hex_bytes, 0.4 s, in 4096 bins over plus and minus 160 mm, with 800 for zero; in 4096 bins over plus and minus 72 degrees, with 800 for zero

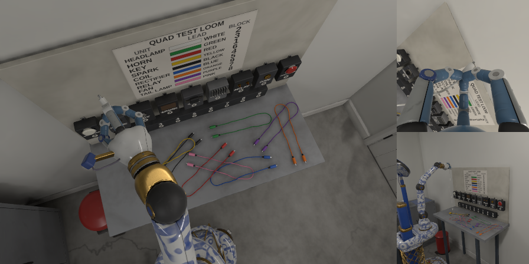R -199 552 238, -56 18 81, 66 -50 57, 0, tips 0 -8 134, 5 4 131, -7 7 134. Base. Camera 1225, 0 95 32, 100 0 0

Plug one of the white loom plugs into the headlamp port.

800800800800800800E35800800800800800800800800800800800800
